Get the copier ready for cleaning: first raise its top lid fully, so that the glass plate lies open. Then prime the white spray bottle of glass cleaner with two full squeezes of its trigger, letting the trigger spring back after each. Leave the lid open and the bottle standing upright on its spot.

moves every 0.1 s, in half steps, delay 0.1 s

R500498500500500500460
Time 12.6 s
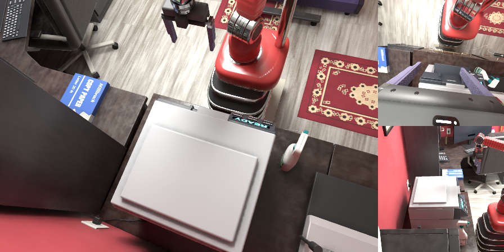C568 R473690394500600500594500465128

R506508489493500503460
R514526474485500506460
R523542459476500508500
R527552448472500512460
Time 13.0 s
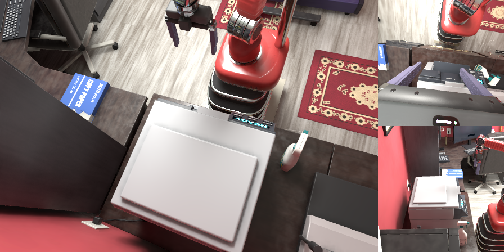C568 R475694390497600493594500465122

R529556444468500513460
R530558442466500513460
R528560442466500513460
R528560442466500513460
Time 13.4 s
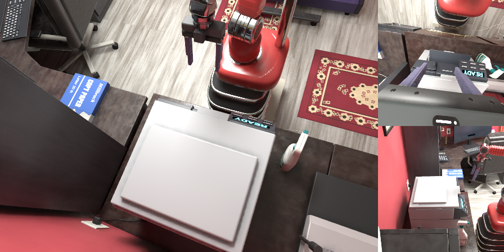C568 R481706379489595472594501465086

R527558444466500513460
R525558445466500513460
R523560447466500513460
R520562449466500513461
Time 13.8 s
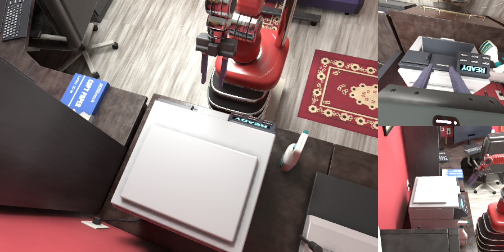C568 R486719367481585450594500465050

R517556456468500513500
R512548465474498510500
R508534477481498507500
R502520488487500504500
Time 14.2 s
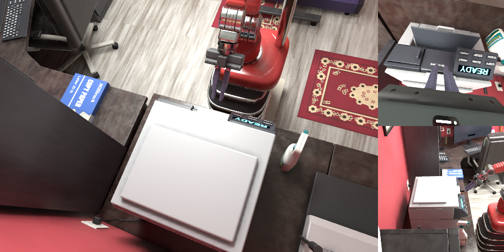C568 R490731359476571434594500465015

R501508496
R500502498
hold
hold
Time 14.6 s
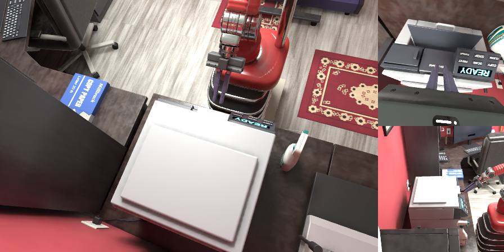C568 R490733358475568432594500465015

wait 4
R500496500
hold
hold
R499500496
R493502479496500501500
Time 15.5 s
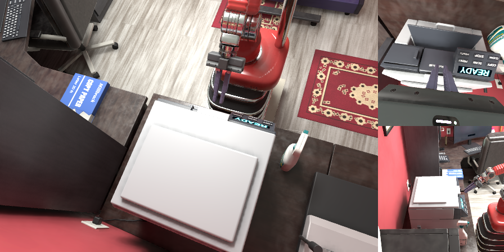C568 R490733358475568432594500465015

R490506462493500503500
R489504458
R487498466
R488494474
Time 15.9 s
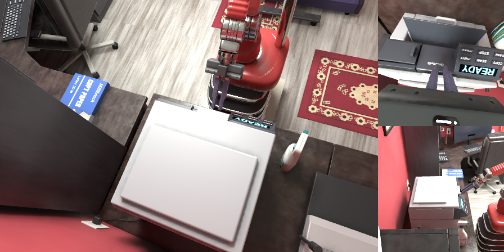C568 R488734350474566430594500465015

R491494480498500502500
R496484489
R499472496496500501500
R499456496494500501500
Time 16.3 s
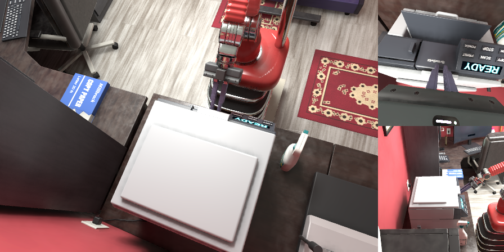C568 R487733347474566430594500465015

R499440496491500503500
R497426491485500506500
R496416489481500507500
R493404483476500508500
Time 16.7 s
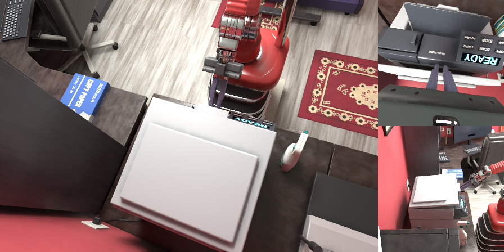C568 R487723347472562426594500465015

R491396478476500508500
R489388470476500508500
R484382461476500508500
R481380452478500509500
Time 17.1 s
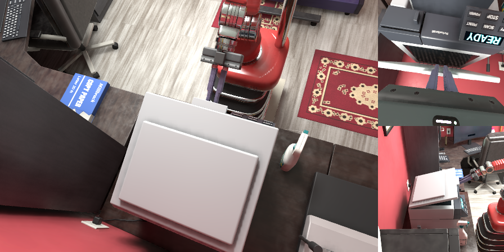C568 R485704343470550419594500465015

R478382446479500507500
R477386442481500507500
R475390439483500505500
R472392435487500506500
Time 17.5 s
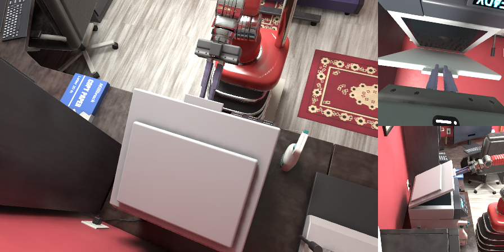C568 R482682334468539414594500465015

R471396430489500504500
R469400426489500504500
R468406424489500504500
R466412420489500504500
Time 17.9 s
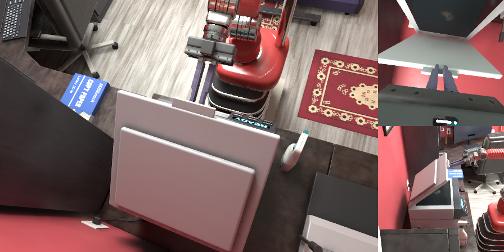C568 R477662321467534412594500465015

R465416415489500504500
R463422413489500504500
R464428411489500502500
R464436411491500503500
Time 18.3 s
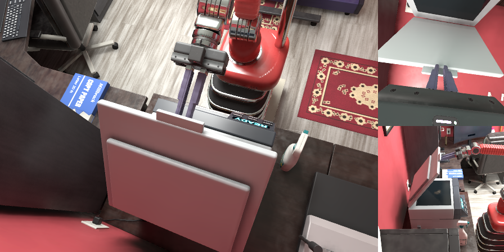C568 R471646306467528410594500465015

R465442413491500505500
R468452422
R471460428493500503500
R476468437493500503500
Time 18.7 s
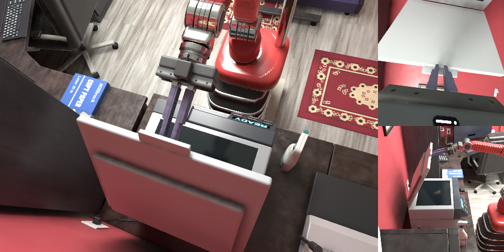C568 R465635290466525409594500465015

R478474446493500503500
R483480457
R487484466
R491490478
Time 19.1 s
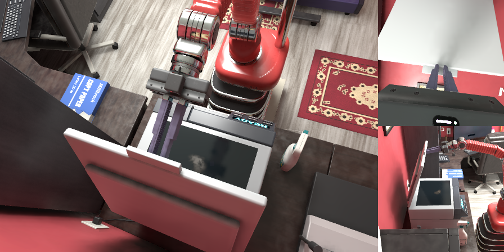C568 R462631280466522409594500465015

R500498500500500500500
hold
hold
hold
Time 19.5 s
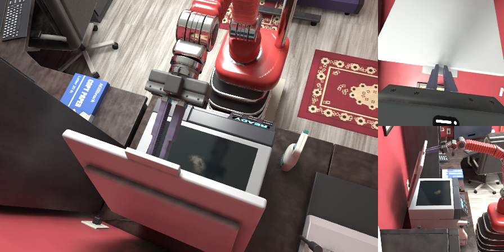C568 R462631280466522409594500465015

hold
R514504525
R531514549504498503540
R554524569511492510540
R568542570520486515540
R580550570525484520540
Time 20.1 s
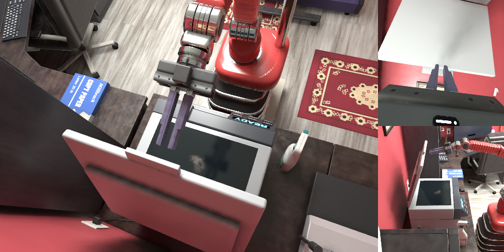C568 R467634288467523408594504467015

R585556562527482521540
R586560556527482521540
R589562553525482518540
R589564549525482520540
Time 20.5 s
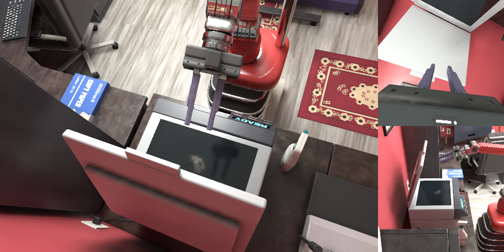C568 R484646302474534410595523481045

R590566545527482521540
R589568541527482521540
R589568539527482519540
R589570539527482519540
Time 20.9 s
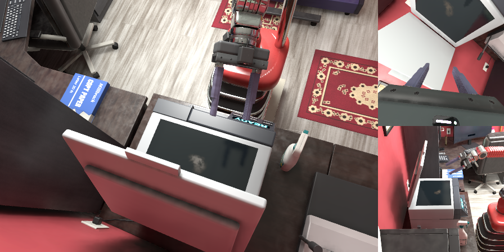C568 R502660312478546414592540498081

R589570537525482518538
R590572533525482520500
R588574530525482520500
R586574530527482519500
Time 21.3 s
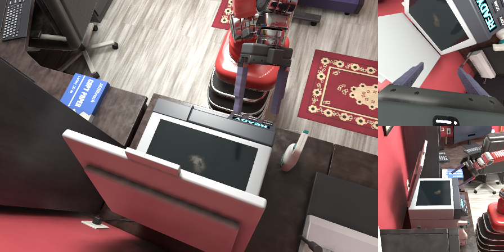C568 R521675320480557420583552517117

R587574528527482519500
R587578526527482519500
R585580524525482520500
R582580521525482520500
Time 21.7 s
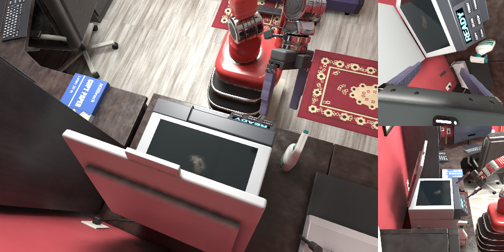C568 R539691327480568429571560537128

R580582519525482518500
R578584517525482518500
R575586514525482518500
R570590507525482520500
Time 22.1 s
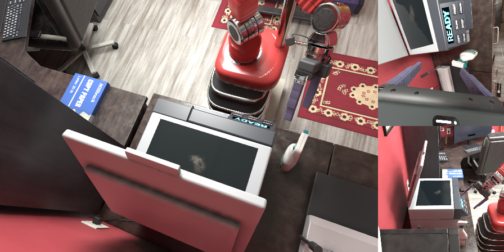C568 R555708331477576439556562555128

R562592502525482518500
R544582493518488513500
R522566487511494506500
R508544487504496503500
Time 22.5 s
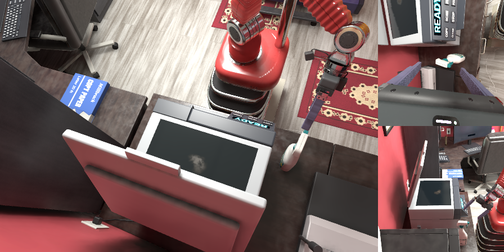C568 R568727332473581449541558570128

R502524490
R499508496
hold
hold
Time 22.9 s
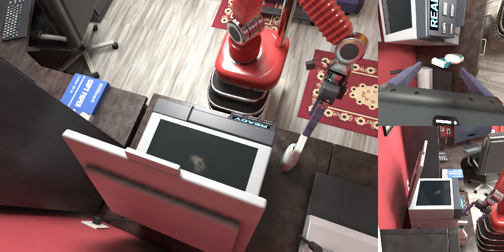C568 R569734330472582449539558572128

hold
R494522485
R489550470
R482570459502498498500
